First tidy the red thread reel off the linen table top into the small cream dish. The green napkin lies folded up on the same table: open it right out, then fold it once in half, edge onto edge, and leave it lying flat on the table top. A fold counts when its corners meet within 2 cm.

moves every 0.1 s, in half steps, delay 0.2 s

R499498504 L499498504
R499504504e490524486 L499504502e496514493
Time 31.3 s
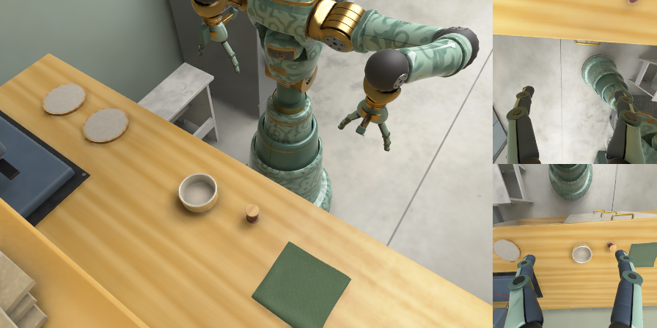C555 R477632407500600500581500442083t500451596i500549597e450601463 L551649365500600500419500558083t500550596i500451597e597627403

R501518502e475564470 L499518502e493544483
R498536501e470594460 L499534502e492568479
R498548501e475602461 L501546502e494572485
R499548504e483594467 L501548504e498558492
R500542506e490582472 L499540504e499544496
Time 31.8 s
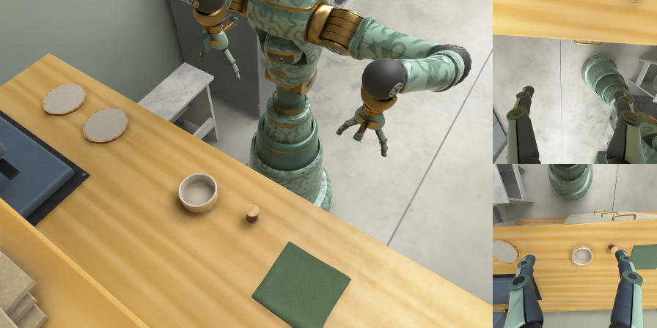C555 R477638406500600500581500442083t500450596i500549597e445613458 L550655365500600501419500558083t500550596i500451597e596636400

R500536506e496568478 L499534504e497538497
R499536504e498556486 L501534504e497538497
R501530504e502542491 L501530504e497538497
R502514506e503524495 L499514504e495524497
hold
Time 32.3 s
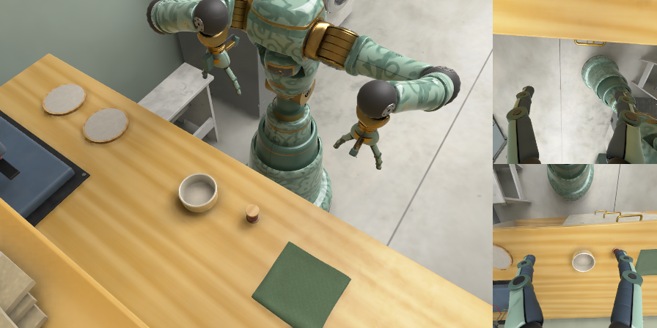C555 R477650407500600500581500442083t500450596i500549597e442633452 L551666365500600500419500558083t500550596i500451597e596649399

hold
L501500504
hold
R501500502t500501500i500498500 Lt500499500i500501500
R501506496498498501500t500511500i500488500 L495502497499510498500
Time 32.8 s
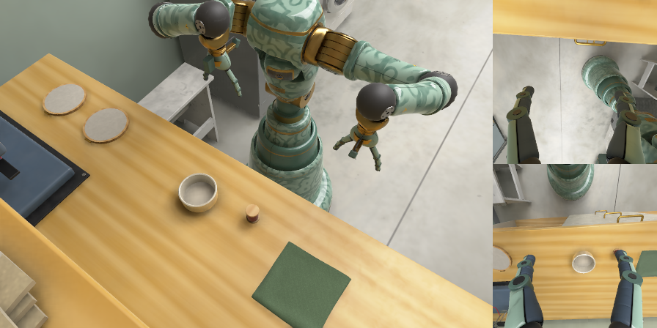C555 R477651407500600500581500442083t500450596i500549597e443636451 L551667365500600500419500558083t500550596i500451597e596652399

R505512488496492501500t500512500e505500496 L489506489496524495500t500498500i500502500
R507520479492488502500t500511499i500489499e507496496 L479510477495540491500t500496501i500506502
R508526471490486503500t500508499i500496499e509498493 L475514470497554488500t500499500i500501500
R509532466488484501500t500506500i500496500e510498491 L472518466497560488500t500495501i500508502
R511532464488482501500t500501501i500492500e512496492 L472518466494562487500t500501499i500499499
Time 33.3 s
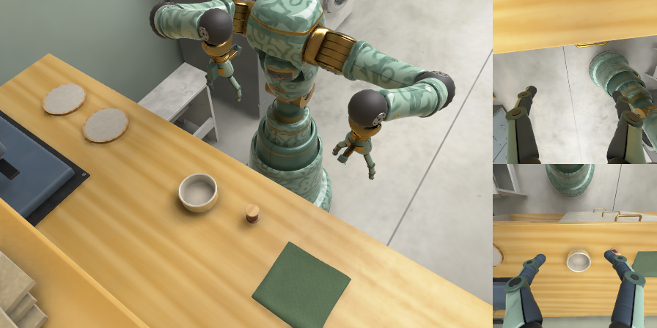C555 R479654403499600496585499447062t500463596i500536597e443636451 L548669361505600498433505574081t500546597i500454598e594651397

R511532466488482503500t500493500i500498500 L472518466494562487500t500497501i500504501
R511530466488482503500t500499500i500499500 L472518466494562487500t500486502i500520502
R511530466488482503500t500503499i500501500 L471518464495562489500t500497500i500501500
R511532466488482503500t500513500i500482498 L471516464495562489500t500490501i500515501
R511532466488482501500t500501500i500499500 L472516466494562487500t500504498i500492497
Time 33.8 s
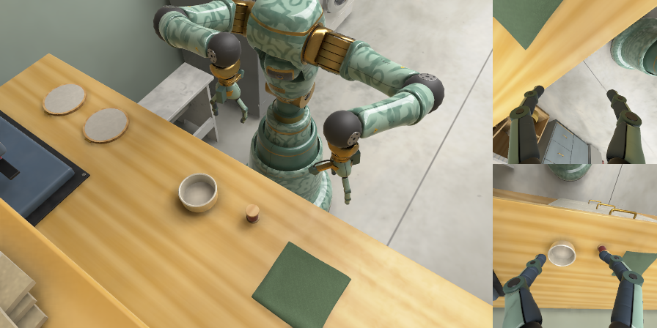C555 R482663392498599486593497462057t500464597i500532597e446637448 L540674351513598488486513598061t500538599i500465600e585647393

R511532466490482501500t500499500i500503500 L472518466494562487500t500492500i500512499e470492488
R509530466490482503500t500497500 L474518466494562487500t500504498i500492497
R509530466488484503500 L474516466494562487500t500491499i500510499
R511532466488484503500 L472518466494562487500t500504498i500493498
R511532464488482503500 L472518466494562487500t500502499i500496499
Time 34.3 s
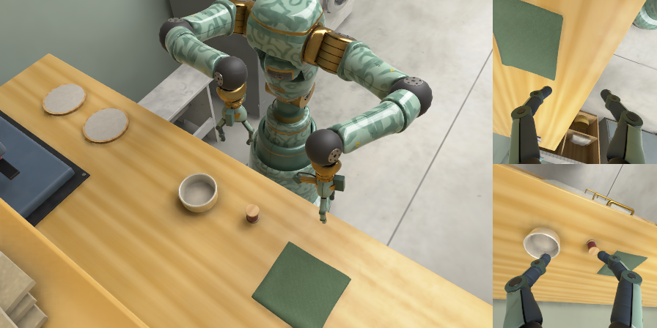C555 R485672382499597476598496479052t500468597i500530597e449642443 L533680340514596476544516589057t500536597i500468598e578646389

R509530464488482503500 L474516466496562487500
R509530466488482503500 L474516466496562487500t500499500i500499499
R511532466488482501500 L474518466494562487500e470504490
R511530466488482501500 L472518466495562489500t500497500i500502500e471504492
R509530466488484503500 L474516466495560489500t500495500i500506500
